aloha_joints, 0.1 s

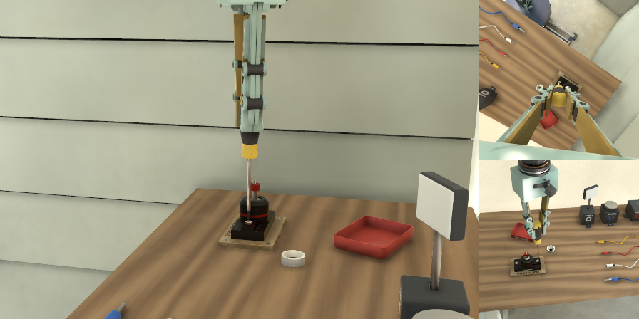R joints 33 35 98 0 46 32, 688 -425 1063, 0 0 -100, 91 42 0, 30. Torso joints 161. Camera -237 -620 1234, 94 21 -25, 22 -98 0
[0.573, 0.615, 1.717, -0.003, 0.808, 0.567, 0.17, 0.161]

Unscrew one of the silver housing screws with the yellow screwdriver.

[0.572, 0.616, 1.715, -0.004, 0.810, 0.917, 0.12, 0.161]
